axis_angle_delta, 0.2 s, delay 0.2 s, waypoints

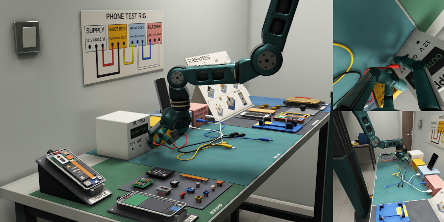R 456 163 34, 59 4 -81, 81 7 59, 35, tips 0 29 107, 20 12 153, -21 12 153. Base. Camera -382 1265 454, 57 -79 -22, -81 -59 -1

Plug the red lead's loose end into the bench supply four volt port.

position: 0.0 0.0 0.0; rotation: -0.16 0.96 0.24 0.1; gripper: 0.2; thumb: 0.0 0.0 -0.1; index: -2.0 -1.2 -0.6; middle: 2.1 -1.1 -0.5
base: 0.0 0.0 0.0
